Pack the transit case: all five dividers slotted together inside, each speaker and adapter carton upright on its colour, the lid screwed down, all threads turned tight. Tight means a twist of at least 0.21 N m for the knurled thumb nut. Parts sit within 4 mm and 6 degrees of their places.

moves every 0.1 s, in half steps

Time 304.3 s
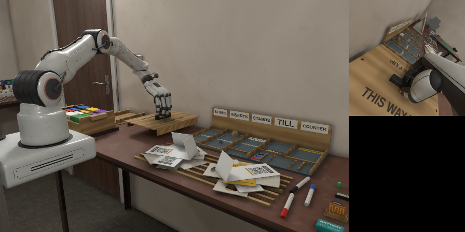C514 R479589617502600498578497437014t522548677i530584678m505583678r482582673l461582655e415492542

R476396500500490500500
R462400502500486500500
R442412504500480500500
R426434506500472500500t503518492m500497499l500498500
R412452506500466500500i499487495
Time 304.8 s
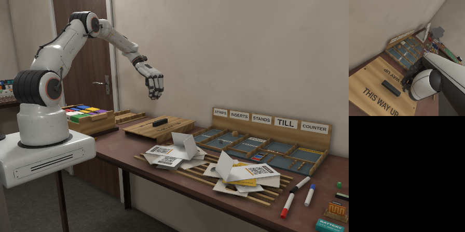C514 R466564618503600499587497451000t522564672i530577676m506577675r483579671l461581655e407475533

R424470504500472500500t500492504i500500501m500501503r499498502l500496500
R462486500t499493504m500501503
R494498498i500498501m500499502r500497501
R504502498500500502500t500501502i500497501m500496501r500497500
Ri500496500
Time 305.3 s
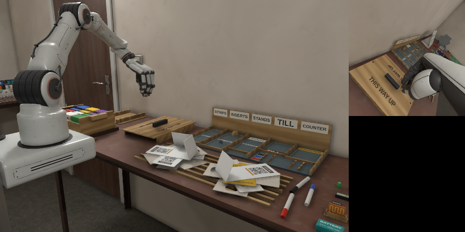C514 R457561619503600499593497463000t521557677i530576678m506575678r482575673l461577655e401469529

Rt501511497i500494498m500497499
R504498496500502500500t502513495i500493497m500498498
R516498494500508500500t501503497i500502499m500505499r500506500l499506500
R532502490500514500500t500486500i500510500m500513501r500514500l500512500
R550508488500520500500t500479501i500517500m500519501r500520500l500517500
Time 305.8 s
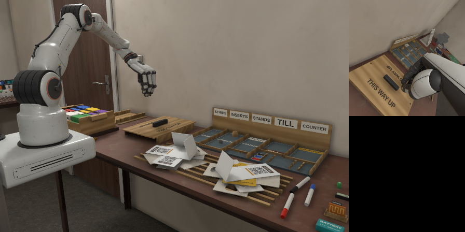C514 R460561618503600499590497458000t521558675i530578677m506579677r482581673l460583655e403471531

R558520486500526500500t500481502i500516501m500515501r500514500
R560544484500528500500l500508500
R552566486500524500500t500497500
R534580492500516500500
R518586494500508498500
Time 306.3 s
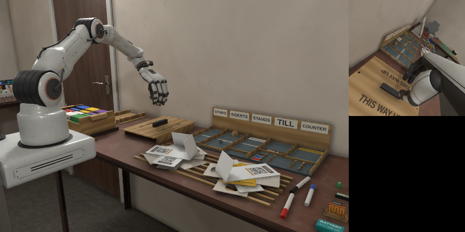C514 R474575616502600498579497439033t521539677i530594678m506594678r482595673l461597655e412484538

R508586496
R502574496
R500552498
R500532498
R500514498
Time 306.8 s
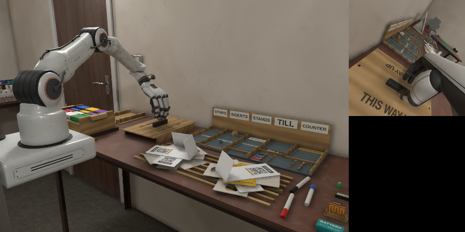C514 R475593616503600497578496438033t521539677i530594678m506594678r482595673l461597655e414491542

hold
hold
R500498496
R500502496
R500514496
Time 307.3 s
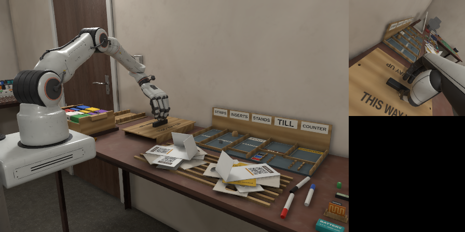C514 R475594616503600498578496438033t521539677i530594678m506594678r482595673l461597655e414492542

R500526498
R500530498
R500524496
R500510496
hold
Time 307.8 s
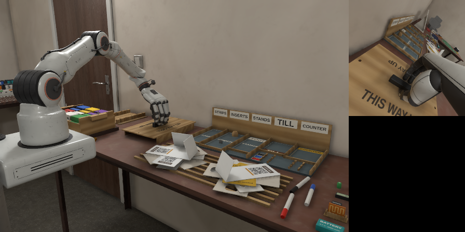C514 R475601615503600498578496438033t521539677i530594678m506594678r482595673l461597655e414495543

R500498498
hold
R500498498500500502500t500505500i500495500m500495500r500496500l500495500
R500500498t500506500i500494500m500494500r500495500l500494500
Ri500493500m500494500r500495500l501494500
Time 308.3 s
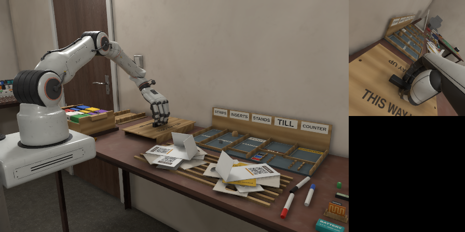C514 R475601616502600498578497438025t521543677i530590678m506590678r482591673l460593655e414495544

Rt500504500i500493500m500494500r500494500l501494500
R500498498t500504500i500493500m500494500r500495500l500494500
Rt500504500i500498499m500498499r500494500l500494500
Rt500502499i500496499m500498499r500493500l500494500
Rt501514495i499491497m500496498r500493500
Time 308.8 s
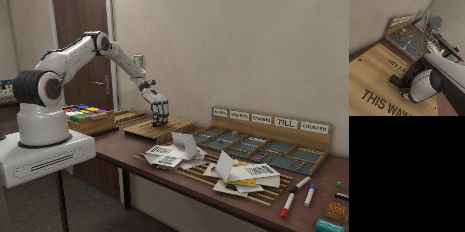C514 R475601616502600498578497438017t521546677i530584678m506585678r482584673l461583655e414495544

Rt502526491i499485495m500493497r501495498
Rt503533488i499483494m500492497r501494497
hold
R500492496i499483493r501495498l500499500
R500472496i499482493
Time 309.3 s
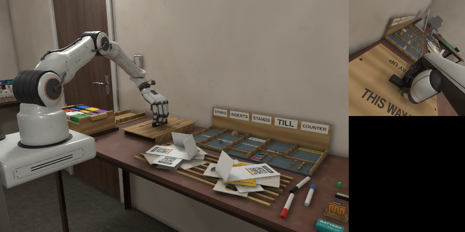C514 R475601616502600498579497438014t522548676i530583678m505583678r482582673l461581655e414495544

R500446496
R496418498500498500500
R490400498500494500500
R478394500500490500500
R464396502500486500500
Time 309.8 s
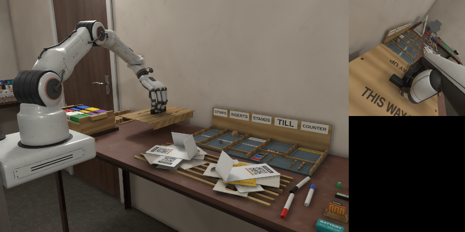C514 R472580616502600498581497442014t523548676i530583678m505583678r482582673l461580655e411483538

R446408504500480500500
R432420506500474500500
R418438506500468500500
R408454508502464500500
R406472508502464500500
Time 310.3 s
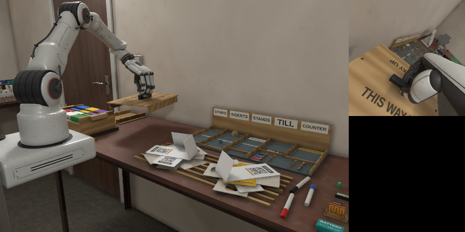C514 R453561618503600499594497465014t523548676i530583678m505583678r482581673l461580655e400467528

R406484508500464500500
R408492508500466502500
R406494508502464502500
R406494508502464502500
R406494508500464502500t500531488m501493497
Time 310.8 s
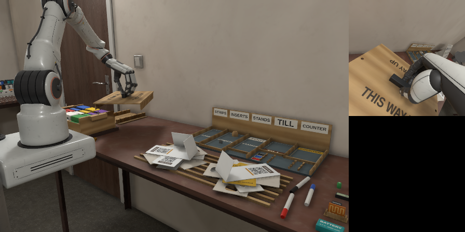C514 R426560621503600501600497499014t523548676i530583678m505583678r482582673l461580655e389459519

R408496508500464502500
R406496508502464502500
R406494508502464502500
R408494508502464502500
R406494508502464502500
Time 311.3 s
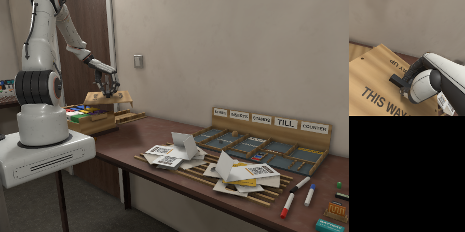C514 R400560624503600502594497533014t522548676i530583678m506583678r482582673l461580655e382454513

R408494508502464502500
R408494510502464502500
R408496510502464502500
R408496508502464502500
R412500508502466502500
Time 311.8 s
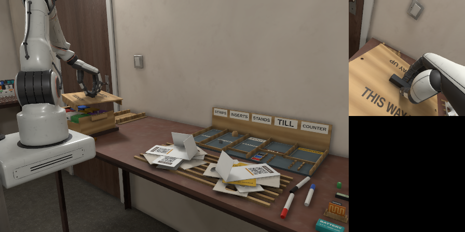C514 R374560627502600504577496563014t522548676i530583678m506583678r482582673l461580655e376453509

R420518508502468502500
R440536506500476502500
R468542502500488502500
R492534500502496502500
R502516498
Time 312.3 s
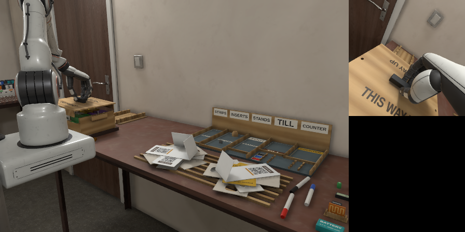C514 R360569629501600504564496577014t522548676i530583678m506583678r482582673l461580655e372455512

hold
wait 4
R502496498
hold
R502494498
R502494498
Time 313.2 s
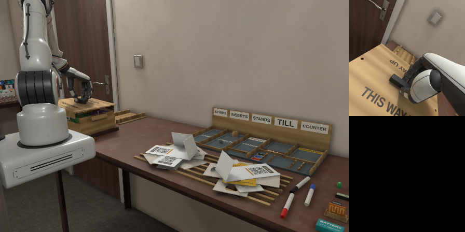C514 R361570629500600504564496577014t522548676i530583678m506583678r482582673l461580655e373455512

hold
hold
R502496498500498500500
R502496498500494500500t499531488m500494498r500495498
R502494498502492502500
R502494498502492502500
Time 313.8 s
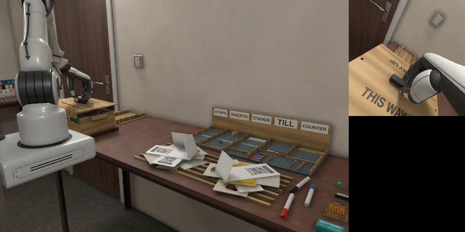C514 R361570630499600505561496579014t522548676i530583678m505583678r482582673l461580655e373455511

hold
hold
hold
hold
R500496496
R500502496
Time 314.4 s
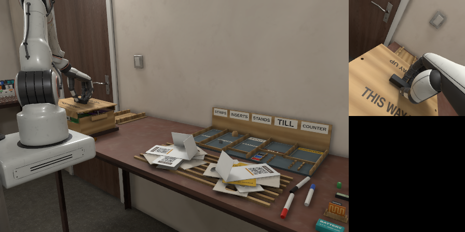C514 R361570629499600505560496580014t522548676i530583678m505583678r482582673l461580655e374455511

R500506498
R500506498
R502506498
R502506498
R502508498
